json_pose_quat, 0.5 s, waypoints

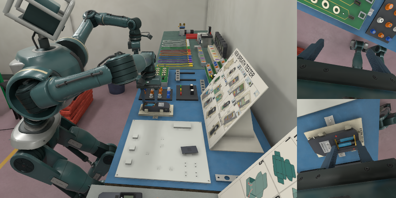R 439 27 53, 1 0 -100, -98 19 -1, 49. L 387 343 145, 0 0 -100, 0 -100 0, 110. Base. Camera 403 -881 567, 3 87 -49, 100 -6 -5
{"right": {"position": [0.439, 0.027, 0.053], "rotation": [0.002, -0.638, 0.770, -0.003], "gripper": 0.049}, "left": {"position": [0.387, 0.343, 0.145], "rotation": [0.000, 1.000, 0.001, 0.000], "gripper": 0.110}, "base": [0.000, 0.000, 0.000]}

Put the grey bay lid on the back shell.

{"right": {"position": [0.442, 0.017, 0.060], "rotation": [0.002, -0.661, 0.750, -0.003], "gripper": 0.045}}
